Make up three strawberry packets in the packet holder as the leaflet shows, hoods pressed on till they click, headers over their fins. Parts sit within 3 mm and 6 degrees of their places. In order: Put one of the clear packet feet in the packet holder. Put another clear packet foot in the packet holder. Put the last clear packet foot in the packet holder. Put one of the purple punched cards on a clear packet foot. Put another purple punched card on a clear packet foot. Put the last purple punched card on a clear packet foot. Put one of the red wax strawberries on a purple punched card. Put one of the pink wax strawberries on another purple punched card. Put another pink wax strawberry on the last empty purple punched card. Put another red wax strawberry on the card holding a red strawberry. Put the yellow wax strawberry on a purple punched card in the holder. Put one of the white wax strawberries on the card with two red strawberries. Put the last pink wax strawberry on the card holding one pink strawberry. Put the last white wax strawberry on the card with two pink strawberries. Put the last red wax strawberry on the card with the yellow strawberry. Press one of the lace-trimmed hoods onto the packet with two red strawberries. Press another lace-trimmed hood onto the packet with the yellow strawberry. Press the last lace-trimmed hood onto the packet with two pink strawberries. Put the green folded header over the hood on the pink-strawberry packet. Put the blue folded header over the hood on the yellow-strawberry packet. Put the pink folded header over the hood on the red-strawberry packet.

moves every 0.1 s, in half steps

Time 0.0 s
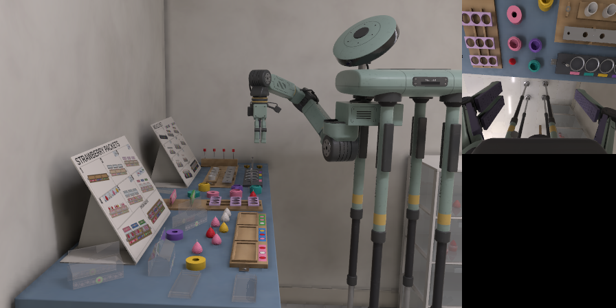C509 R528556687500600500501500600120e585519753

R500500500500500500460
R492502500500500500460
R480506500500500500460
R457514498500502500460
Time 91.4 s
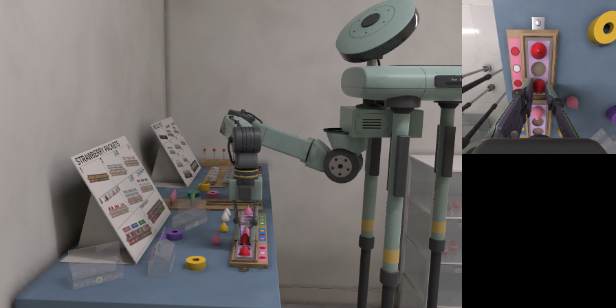C509 R509595527500600500400500508022e506534618

R500510500e500500502
R500508500e500500500
R500504500e500498500
R500502500500500500510
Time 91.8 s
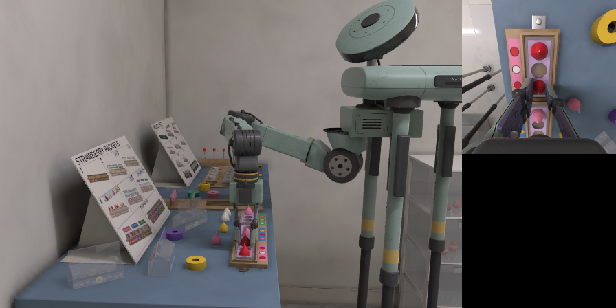C509 R509597527500600500400500508022e506534618

hold
hold
hold
hold
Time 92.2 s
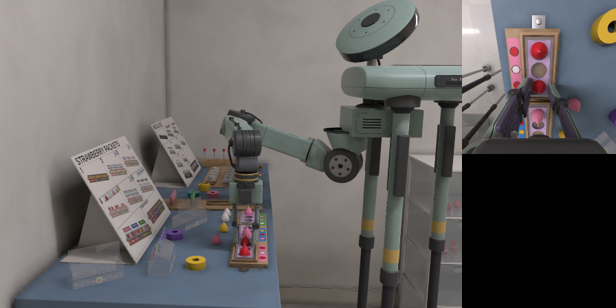C509 R509597527500600500400500508033e506534618

hold
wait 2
R500484500
R500466500
R498438502500504500500
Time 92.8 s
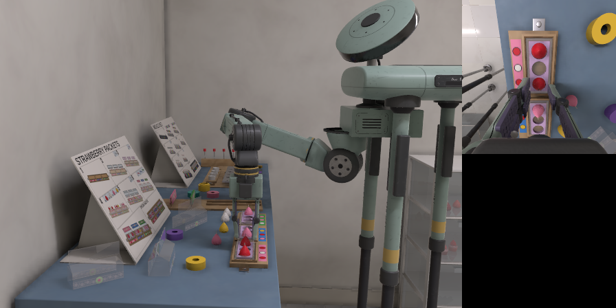C509 R509592527500600500400500508033e506533618

R498418502500510500512
R498426509502522500500e507484503
R495448515502532500500e505494507
R492472522500536500500
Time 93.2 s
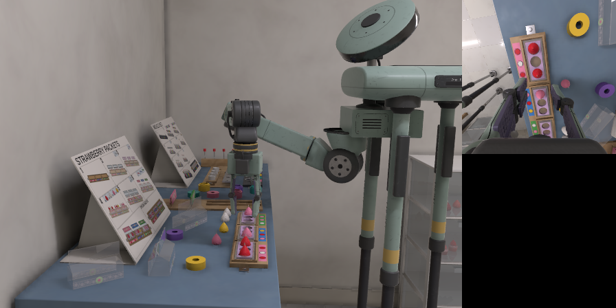C509 R508578530500600500403500526045e508529619

R489482529500540500500
R488494533500538500500
R486504533500538500500
R488510533502538500500
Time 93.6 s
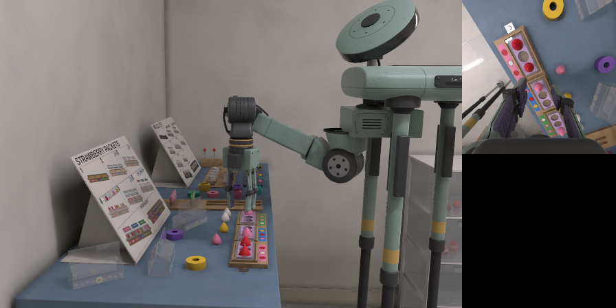C509 R505577537499600500415500553045e512527626

R489512535502538500500e518492531
R487512535500538500500e516502531
R486510533500538500500e504526530
R486510533500538500500
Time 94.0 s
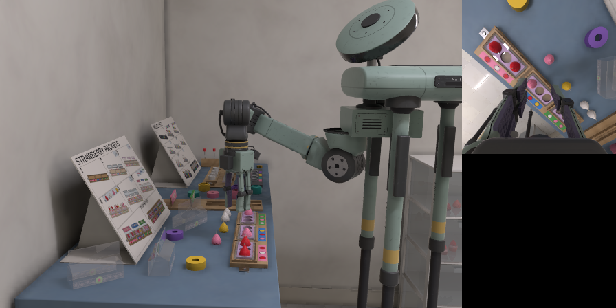C509 R502579544500600500434500575045e514529633

R488512533500536500500
R489512535500536500500
R488512533500538500500
R486512533500538500500
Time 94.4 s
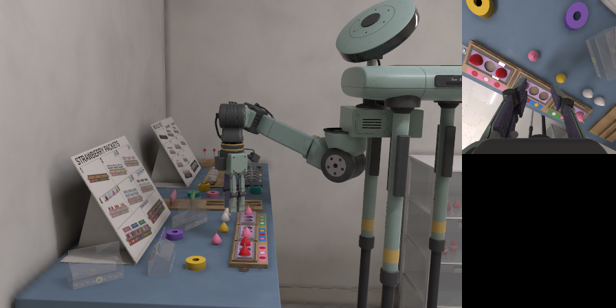C509 R500582552500600500458500591045e518529639

R486510533500538500500
R489510535500538500500e524492526
R488510533500536500500e525488524
R488512533500536500500
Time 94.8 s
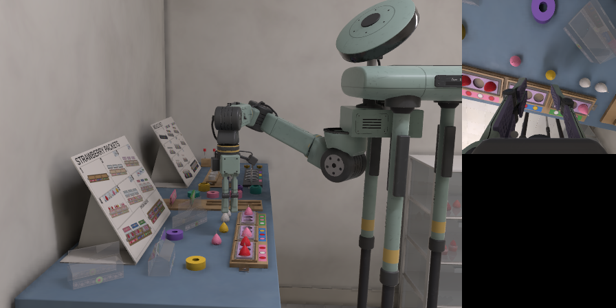C509 R497584559500600500486500599045e523528645

R490516531500534500500
R489520529500530500500
R491522526500524500500
R493524518500514500500
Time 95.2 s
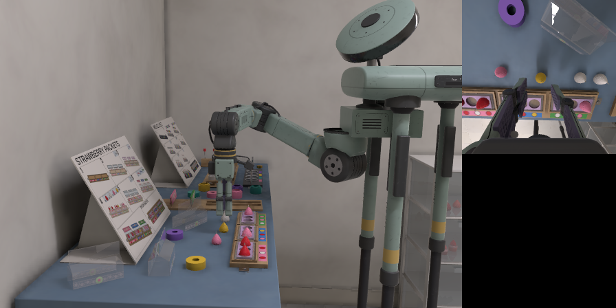C509 R495589565500600500506500600045e527529650

R496520509500506500500
R498512502
hold
hold
hold
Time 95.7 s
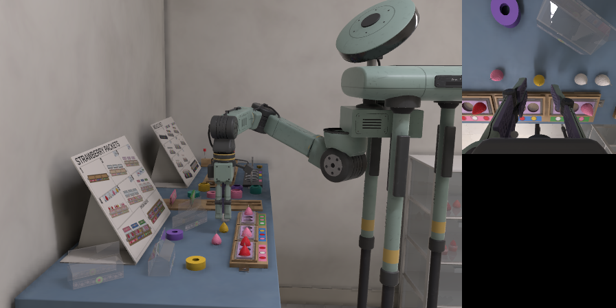C509 R494591566500600500508500600045e527530650

R500512500
R500528500
R498538500
R500538500e496510499
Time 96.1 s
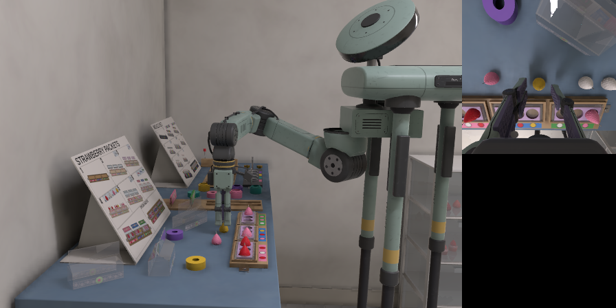C509 R494597566500600500508500600045e526533651

R500528498
R500516500
R500508500500500500500
hold
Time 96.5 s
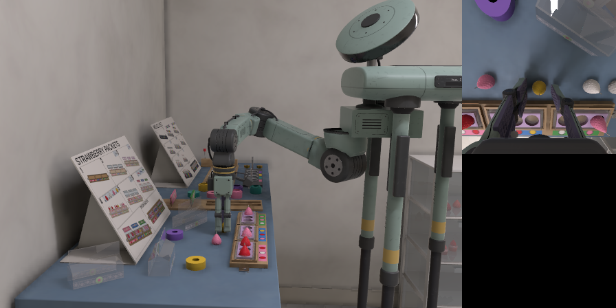C509 R494601566500600500508500600045e525534650

hold
R500500500500500500474
hold
hold
hold
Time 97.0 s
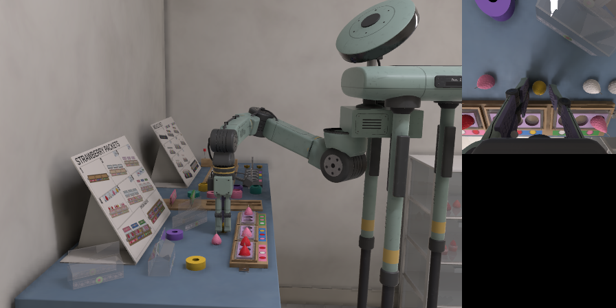C509 R494601566500600500508500600033e525534650

hold
hold
hold
hold
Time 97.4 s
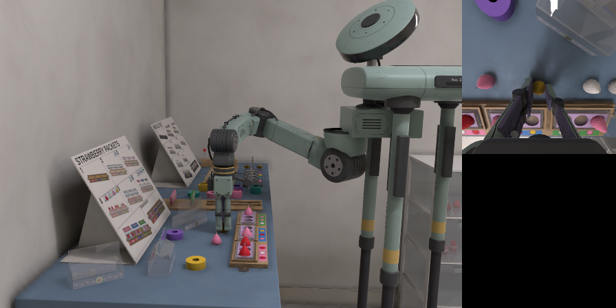C509 R494601566500600500508500600022e525534650

R500484500
R502470500500496500500
R504470499500484500500
R508478498500472500500
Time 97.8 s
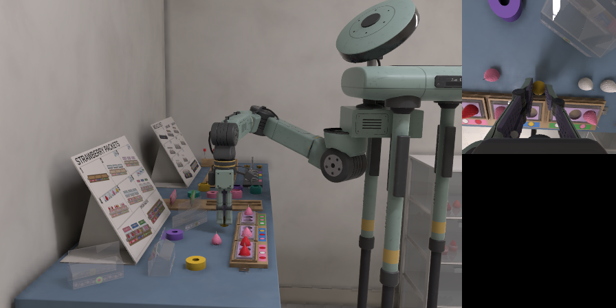C509 R495596566500600500502500600022e526533651

R509484496500464500500
R511488496502462500500e498500500
R511490496500462500500
R514490497500462500500
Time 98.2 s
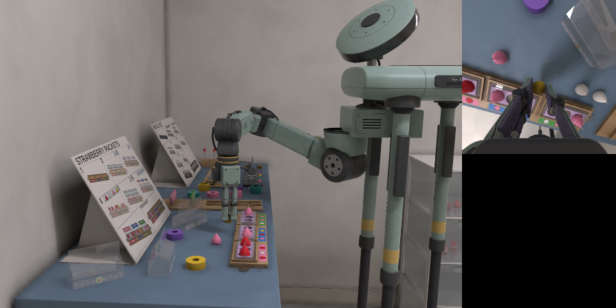C509 R497593565499600500471500596022e526533651

R514492497500462498500
R513492495500462498500
R513494495500462500500
R513492495500464500500e498502498
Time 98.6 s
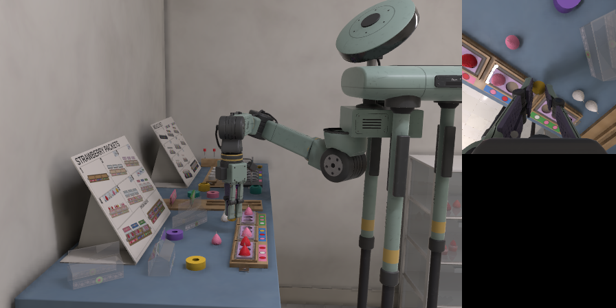C509 R500591564500600500445500583022e525536651

R515492495500464500500
R516492497500462500500
R514494497500462500500
R513492495500462500500
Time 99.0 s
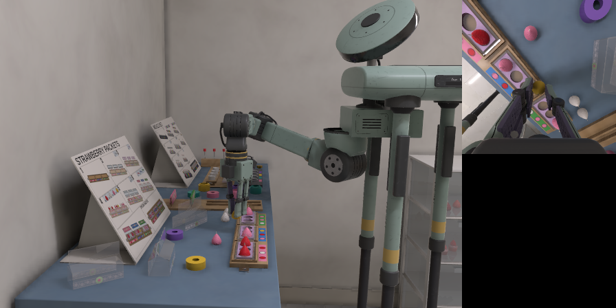C509 R503589563500600500423500564022e524538651

R513492495502462500500
R514492497502462500500e495504497
R513494495500462500500e498502498
R513494495500462500500
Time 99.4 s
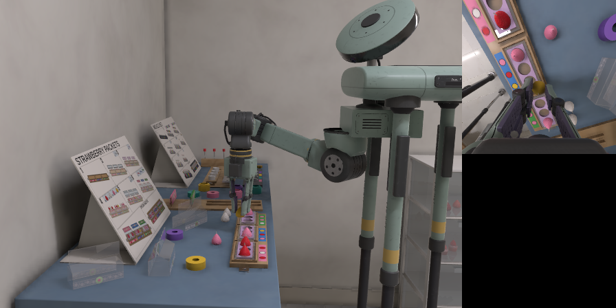C509 R507588562500600500408500539022e523539650

R513492495500462500500
R513492495500464500500
R516496497500468500500
R516500497500474500500
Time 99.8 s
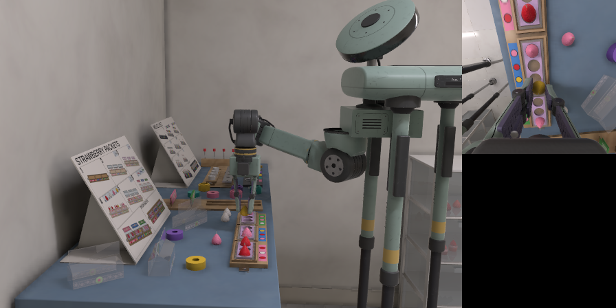C509 R510586561500600500401499514022e521542649

R511516496500482498500
R507532496500490498500
R504534499500496500500
R502524500
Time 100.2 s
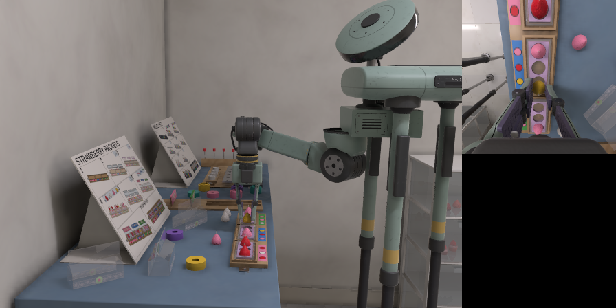C509 R511592561500600500400500507022e520546649

R500512500
hold
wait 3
R500502500
R500508500e502496502
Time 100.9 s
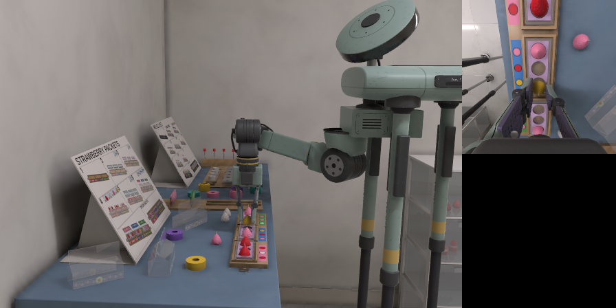C509 R511593561500600500400500508022e520547650

R500512500
R500510500
R500510500
R500512500
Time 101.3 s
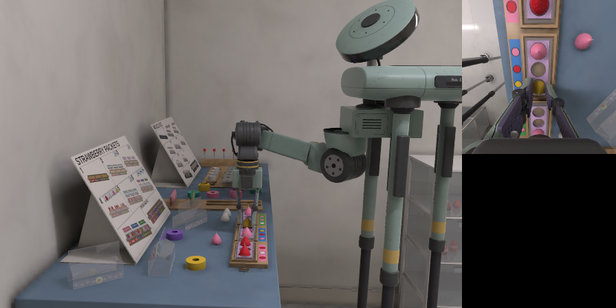C509 R511596561500600500400500508022e521547650

R500510500
hold
R500500500500500500511
hold
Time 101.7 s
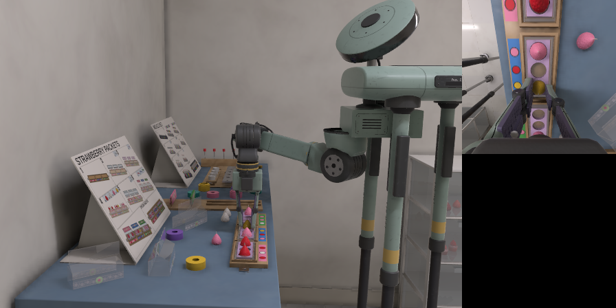C509 R511597561500600500400500508023e521548650

hold
hold
hold
hold
R500488500
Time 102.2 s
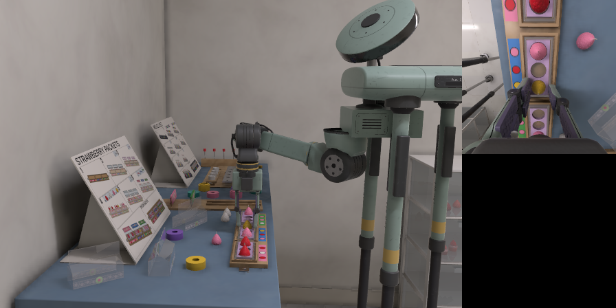C509 R511597561500600500400500508033e521548650

R500472502
R499452504
R496442509500500500511e511466502
R485454525e530452518
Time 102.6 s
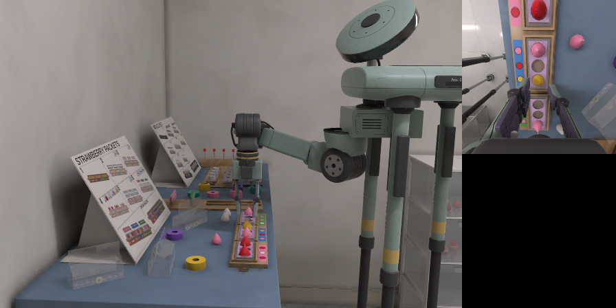C509 R511587562500600500400500508034e522543650

R474474546e544466534
R465494568e548502548
R457506580e557504552
R455512582e563492549
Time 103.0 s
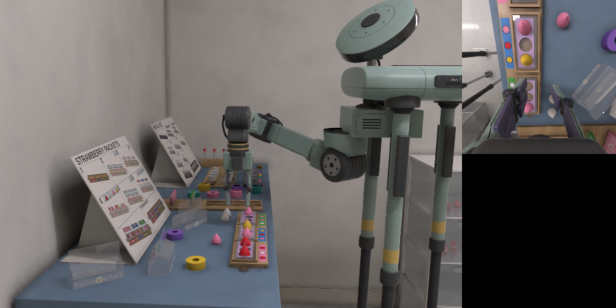C509 R503585575500600500400500508044e533540660

R458512578e553500538
R466516564
R474522546
R487522525
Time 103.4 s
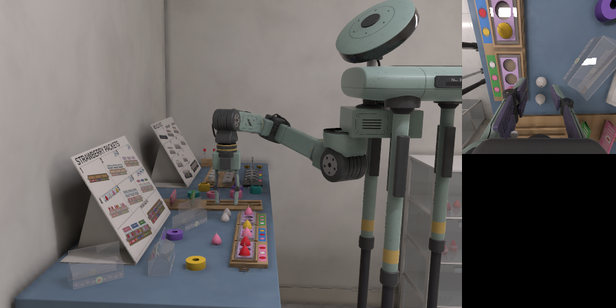C509 R496588589501600500400501507044e541542666

R494518511
R498508502
R500504500
hold
